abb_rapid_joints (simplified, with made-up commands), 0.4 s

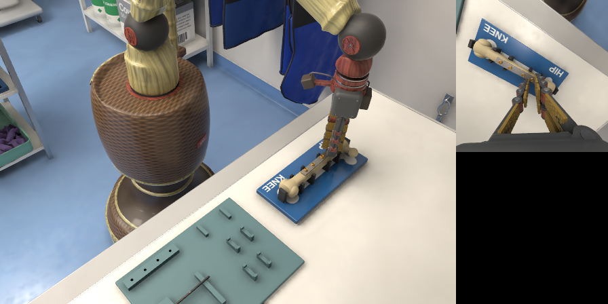R joints 12 17 22 76 0 64 -28, 652 -136 78, 0 0 -100, -27 96 0, 13. Torso joints 46. Base. Camera 757 -825 730, -34 61 -72, 88 48 0
MoveAbsJ [12.4,17.4,22.2,76.3,0.0,63.8,-27.9], v10, fine, tool0;
g_MoveTo 12.6;
Set_torso [45.8];
Set_base [0.0,0.0,0.0];

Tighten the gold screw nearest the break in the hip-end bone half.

MoveAbsJ [13.8,17.2,21.7,75.9,-0.1,64.8,-21.9], v50, fine, tool0;
Set_base [-0.2,0.0,0.0];
